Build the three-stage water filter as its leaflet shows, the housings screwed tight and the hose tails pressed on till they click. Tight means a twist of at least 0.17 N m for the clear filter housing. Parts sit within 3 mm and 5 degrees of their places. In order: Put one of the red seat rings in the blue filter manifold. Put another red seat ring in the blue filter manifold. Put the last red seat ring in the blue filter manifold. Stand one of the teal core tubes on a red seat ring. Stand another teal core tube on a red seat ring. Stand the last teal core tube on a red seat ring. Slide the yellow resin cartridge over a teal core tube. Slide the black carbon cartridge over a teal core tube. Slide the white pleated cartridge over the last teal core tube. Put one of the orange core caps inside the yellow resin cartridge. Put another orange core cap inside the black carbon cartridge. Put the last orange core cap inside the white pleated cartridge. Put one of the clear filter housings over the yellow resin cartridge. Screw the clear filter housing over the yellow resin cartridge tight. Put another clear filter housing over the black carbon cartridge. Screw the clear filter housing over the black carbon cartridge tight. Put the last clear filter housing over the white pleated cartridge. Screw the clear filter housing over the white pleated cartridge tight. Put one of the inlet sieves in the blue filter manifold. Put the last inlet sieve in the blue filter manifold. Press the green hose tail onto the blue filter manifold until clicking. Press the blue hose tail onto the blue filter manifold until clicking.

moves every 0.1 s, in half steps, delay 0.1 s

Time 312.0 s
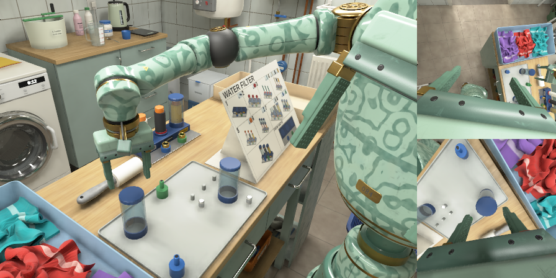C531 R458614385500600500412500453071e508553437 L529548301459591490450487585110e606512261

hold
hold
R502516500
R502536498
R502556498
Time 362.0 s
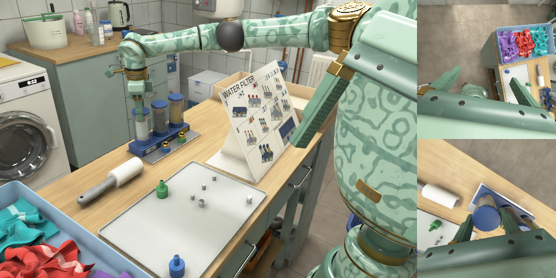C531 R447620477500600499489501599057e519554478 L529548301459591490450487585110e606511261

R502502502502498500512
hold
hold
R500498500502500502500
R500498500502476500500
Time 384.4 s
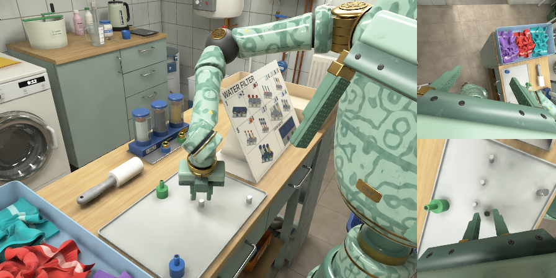C531 R499647407501596526600500497029e511559454 L529548301459591490450487585110e606511261

R500508500
hold
hold
R500500500500500500482
hold
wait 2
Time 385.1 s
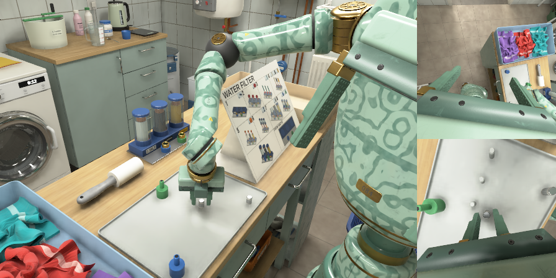C531 R498649407501597526600500497029e511559453 L529548301459591490450487585110e606511261

hold
hold
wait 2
R502498502500500500495
hold
hold
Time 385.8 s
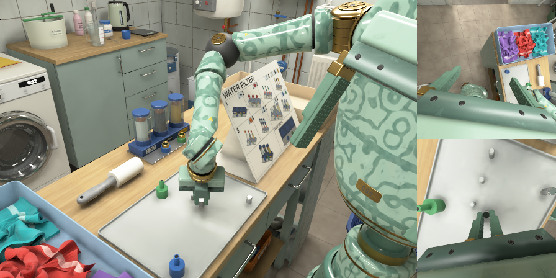C531 R499649407501597526600500497014e511559453 L529548301459591490450487585110e606511261

hold
R500484500
R496466502
R481444519500496500500
R464438538500492498500
R445454560500488498500
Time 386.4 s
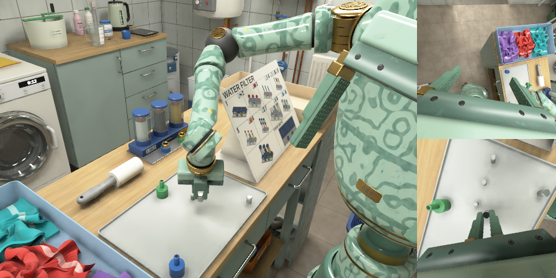C531 R496641410500597526600500499014e511553458 L529548301459591490450487585110e606511261

R431478575500486500500
R423492581500484500500
R423496581502484500500
R424496583502484500500
R428496587500484502500
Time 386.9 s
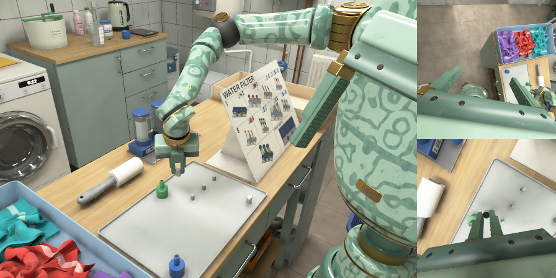C531 R476636431497597526599499514014e514548469 L529548301459591490450487585110e606511261

R440496593500482502500
R450496600500480500500
R469496605500480500500
R485496607500480500500
R505496610500480500500
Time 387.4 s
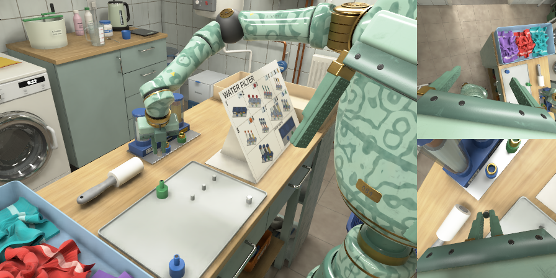C531 R465636454493597524596500529014e520547480 L529548301459591490450487585110e606511261

R521496609500482500500
R536496603500484500500
R544496600502484500500
R548496598502484500500
R546496590500486498500
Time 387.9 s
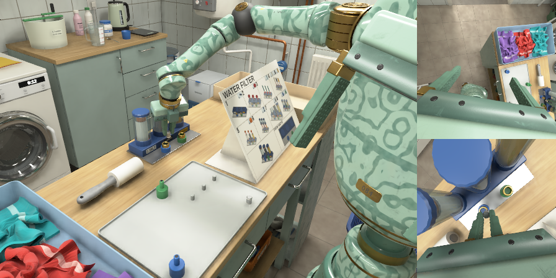C531 R473635484488596523589500545014e535545499 L529548301459591490450487585110e606511261

R537498568500490498500
R524498543500492500500
R511500522500496500500
hold
hold
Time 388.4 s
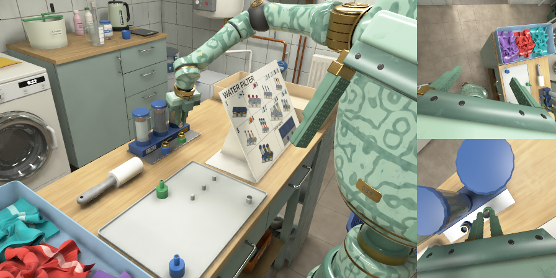C531 R478635495487597522586500551014e543545505 L529548301459591490450487585110e606511261

hold
hold
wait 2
R504506494
R505516488498500502500
R506522490
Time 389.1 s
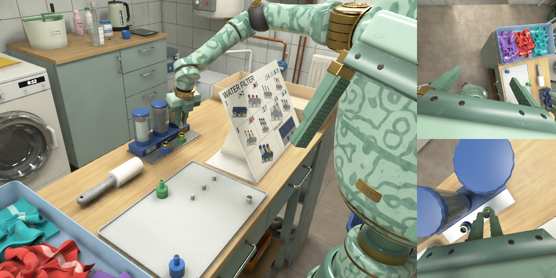C531 R479636494487597522586500551014e543545504 L529548301459591490450487585110e606511261

R504520494498500502500
R502520496
R502518498500500502500
R502516500
R502514500
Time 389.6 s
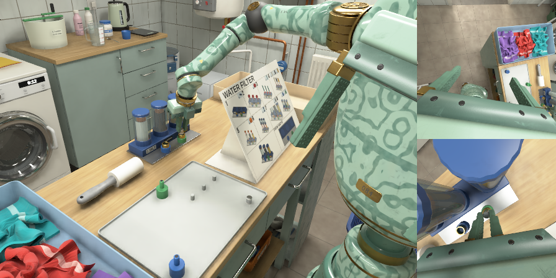C531 R479642493485597522586502550014e541546503 L529548301459591490450487585110e606511261

R500512500
R500512500
hold
hold
hold
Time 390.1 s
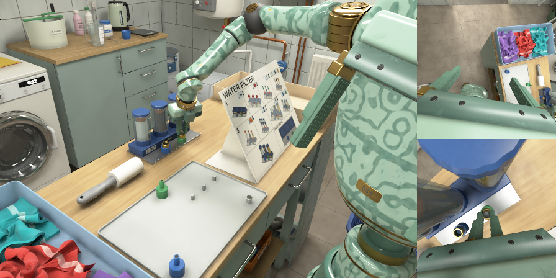C531 R479644493485597522586502551014e540547502 L529548301459591490450487585110e606511261

R500500500500500500511
hold
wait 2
R502490500
R500474500
R489462482500502500500
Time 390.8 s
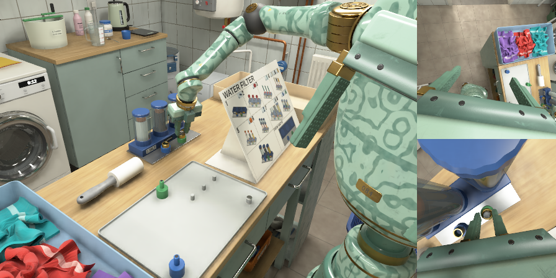C531 R479643493485597522586502551025e541546503 L529548301459591490450487585110e606511261

R474460451500504500500
R457472424500506500504
R448488406502508500500e429502441
R450498398502510498500e423502427
R455500394502510500500
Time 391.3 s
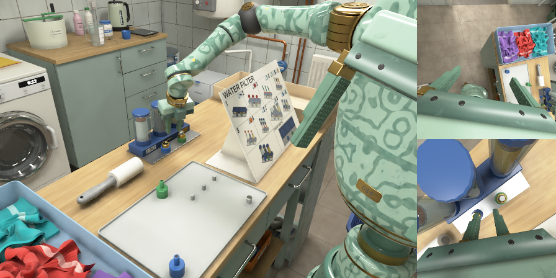C531 R469636473488597523589501545029e529546492 L529548301459591490450487585110e606512261

R475502393500512500500
R497504388500512500500
R527504395500512500500
R554504404500512500500
R576504417500512500500
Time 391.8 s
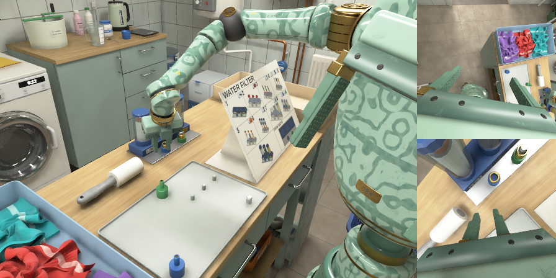C531 R469637448490596525593500536029e518547478 L529548301459591490450487585110e606512261

R591504430498510500500
R597502440498510500500
R602502444500510500500
R604502445500510498500
R606504445500508498500
